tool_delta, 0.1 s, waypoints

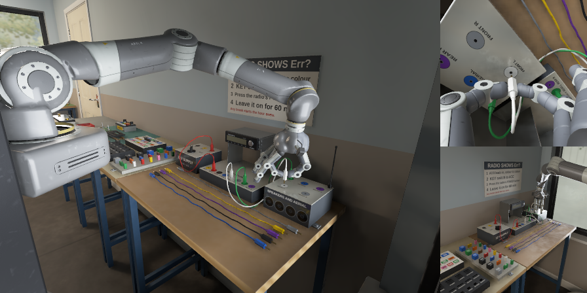R 229 342 772, -7 99 12, -100 -7 2, 8, tips 0 -19 158, 30 98 175, 0 12 161, -30 98 174. Base. Camera 1323, 0 29 96, 100 -1 0

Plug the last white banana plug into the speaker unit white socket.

R501499507500501500493t500504498i500500500m500493496r500500500 B499500500
